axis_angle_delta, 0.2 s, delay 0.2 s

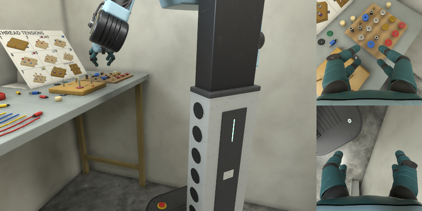R 134 -260 528, 22 -1 -98, 88 -42 20, 112, tips 19 -66 131, 19 66 131, -19 66 131, -19 -66 131. L 425 301 957, 64 -6 -77, -10 -100 0, 39, tips 19 28 131, 19 -28 131, -19 -28 131, -19 28 131. Base. Camera -653 503 1076, 86 -40 -31, -42 -91 -1

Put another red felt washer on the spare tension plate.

right position: 0.0 0.0 0.0; rotation: 1.00 0.09 0.02 0.1; thumb: 0.0 0.0 0.0; index: 0.0 0.0 0.0; middle: 0.0 0.0 0.0; ring: 0.0 0.0 0.0
left position: 6.9 -8.6 -3.5; rotation: -0.03 -0.03 -1.00 12.5; gripper: 4.0; thumb: 0.0 0.0 0.0; index: 0.0 0.0 0.0; middle: 0.0 0.1 0.0; ring: 0.0 -0.1 0.0
base: 0.0 0.0 0.0
